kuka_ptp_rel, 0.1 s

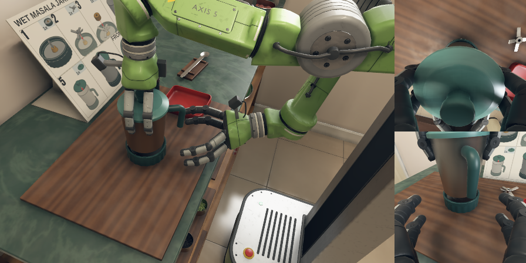R joints -72 -19 62 22 73 56 6, 416 222 79, 90 35 -27, 37 -93 0, 118, tips 18 -67 147, 18 67 146, -18 67 147, -18 -67 147. L joints 8 -16 87 29 43 -123 144, 510 259 146, 1 0 -100, 33 -94 0, 86, tips 19 51 146, 18 -51 146, -18 -51 147, -18 49 146. Torso joints 841. Base. Camera 262 664 568, 20 -67 -71, -93 -35 7

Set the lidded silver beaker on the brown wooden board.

R: PTP_REL {A1 0.03, A2 0.11, A3 -0.11, A4 -0.04, A5 -0.02, A6 -0.03, A7 0.05}
R: GRIP(118.2)
L: PTP_REL {A1 0.11, A2 0.27, A3 0.21, A4 0.80, A5 1.35, A6 -2.07, A7 -6.76}
L: GRIP(70.9)
L: SET_index({index_x 0.0, index_y 0.0, index_z -1.0})
L: SET_middle({middle_x 0.0, middle_y 1.0, middle_z -1.0})
L: SET_ring({ring_x 0.0, ring_y 0.0, ring_z -0.9})
